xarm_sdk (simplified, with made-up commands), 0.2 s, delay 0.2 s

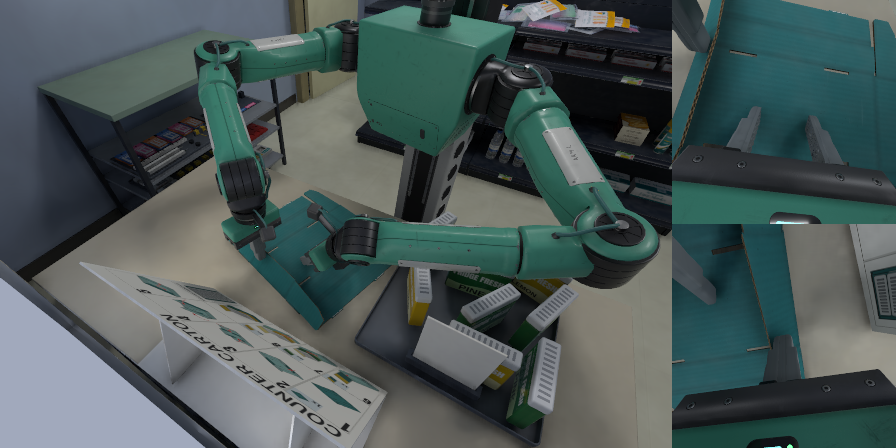R 647 -11 42, 2 0 -100, 100 -6 2, 0. L 547 66 18, -4 -67 -74, -100 7 0, 54. Base. Camera 874 440 617, -51 -48 -71, -68 73 -1
right.set_servo_cartesian([647.4, -11.3, 41.7, 179.0, -0.2, 86.7])
right.set_gripper_position(0)
left.set_servo_cartesian([547.4, 66.1, 18.2, 179.9, -41.9, -93.7])
left.set_gripper_position(418)
base.move(0.0, 0.0, 0.0)

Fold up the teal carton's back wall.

right.set_servo_cartesian([653.4, -10.9, 53.8, 179.5, -0.1, 86.9])
left.set_servo_cartesian([549.2, 66.7, 10.5, 179.8, -41.1, -93.1])
left.set_gripper_position(420)
